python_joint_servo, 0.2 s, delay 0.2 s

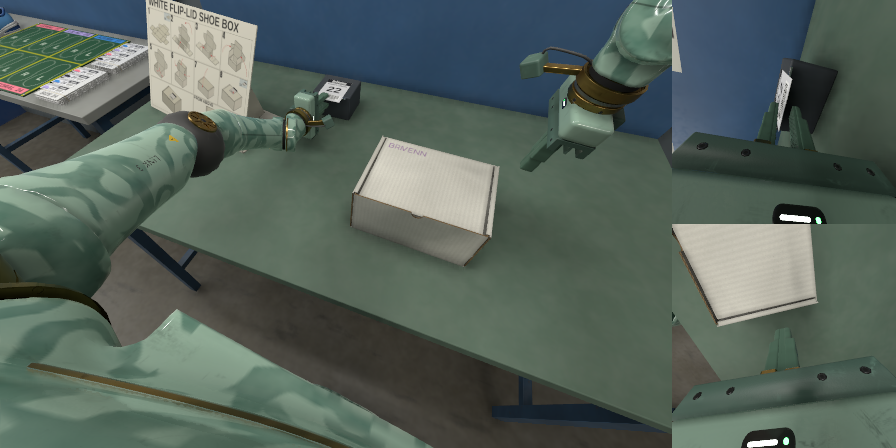R joints 121 21 -116 75 137 -85 -20, 603 -122 196, 10 7 -99, 99 4 10, 0. L joints 82 26 -122 32 -53 -33 98, 806 372 75, 99 -2 -11, -11 -1 -99, 17. Torso joints 278. Base. Head 25 55. Camera 157 30 502, 52 24 -82, 42 -91 0
right.servo_j([2.104, 0.359, -2.029, 1.306, 2.387, -1.476, -0.355])
right.gripper.move(0.000)
left.servo_j([1.423, 0.454, -2.132, 0.550, -0.916, -0.577, 1.706])
left.gripper.move(0.017)
torso.move(0.278)
base.move(0.000, 0.000, 0.000)
head.move(0.435, 0.960)

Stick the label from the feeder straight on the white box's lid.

right.servo_j([2.099, 0.359, -2.029, 1.303, 2.386, -1.474, -0.358])
left.servo_j([1.393, 0.360, -2.220, 0.361, -0.991, -0.544, 1.889])
torso.move(0.279)
